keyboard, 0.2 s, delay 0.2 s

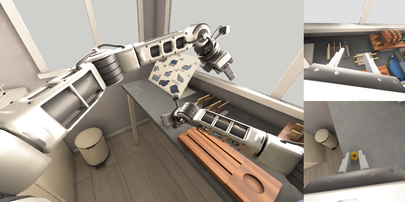R 77 414 426, -25 76 60, 92 0 38, 24. L 292 160 429, 75 64 17, 22 0 -98, 60. Base. Head 24 34. Camera 438, 0 56 83, 100 0 0

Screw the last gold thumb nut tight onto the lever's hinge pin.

R> d13 r14 s9 k2 e4 j4 x24
